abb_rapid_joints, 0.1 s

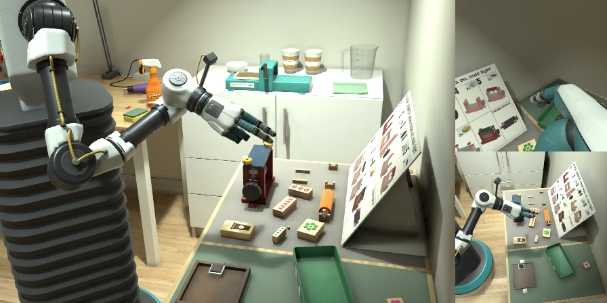R joints -12 35 126 -24 -82 123, 413 -447 265, 76 -13 -64, -5 -99 13, 96, tips 15 -12 123, 23 106 124, 6 106 125, -10 40 66, -22 39 60. Torso joints 424. Base. Camera -113 -1438 728, 37 83 -42, 90 -42 -4
MoveAbsJ [-11.9,34.9,126.4,-24.1,-81.7,122.8], vmax, fine, tool0;
g_MoveTo 96.0;
Set_thumb [15.1,-12.3,123.0];
Set_index [23.3,105.5,124.3];
Set_middle [6.1,106.3,125.3];
Set_ring [-9.8,40.4,66.3];
Set_little [-21.7,39.1,60.0];
Set_torso [423.8];
Set_base [0.0,0.0,0.0];

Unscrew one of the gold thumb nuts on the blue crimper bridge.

MoveAbsJ [-5.3,26.8,122.8,-27.0,-87.3,108.3], vmax, fine, tool0;
Set_thumb [14.9,-12.0,123.1];
Set_index [22.6,105.6,124.3];
Set_middle [5.4,106.3,125.3];
Set_ring [-9.8,40.6,66.5];
Set_little [-21.4,39.4,60.4];
Set_base [-0.1,0.0,0.0];
